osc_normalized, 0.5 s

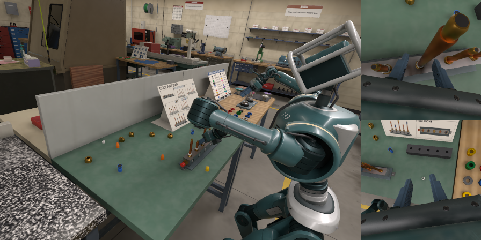R 401 -404 265, 58 21 -79, 35 -94 1, 36. L 452 -7 67, 61 -21 -76, -34 -94 -1, 50. Base. Camera 116 829 586, 46 -78 -42, -83 -54 10

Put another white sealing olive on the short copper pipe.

[0.077, 0.052, -0.421, -0.015, 0.066, 0.000, 0.35, -0.176, 0.168, 0.413, 0.000, 0.000, 0.000, 0.09, 0.000, 0.000, 0.000]
